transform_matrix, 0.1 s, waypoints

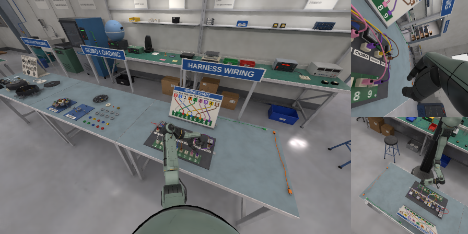R 616 -40 946, -32 -55 -77, 69 -69 21, 11, tips 20 35 149, 21 78 150, 8 52 89, -13 48 80. Base. Head 12 42. Camera 111 18 1661, 73 15 -67, 21 -98 0
matrix: 0.649 0.689 -0.323 0.616 0.463 -0.694 -0.551 -0.040 -0.604 0.208 -0.770 0.946; gripper: 0.011; thumb: 0.020 0.035 0.149; index: 0.021 0.078 0.150; middle: 0.008 0.052 0.089; ring: -0.013 0.048 0.080
base: 0.000 0.000 0.000
head: 0.209 0.731

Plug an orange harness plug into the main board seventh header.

matrix: 0.649 0.689 -0.323 0.617 0.463 -0.695 -0.551 -0.041 -0.603 0.208 -0.770 0.945; index: 0.021 0.077 0.150
base: 0.015 0.000 -0.047
head: 0.218 0.723
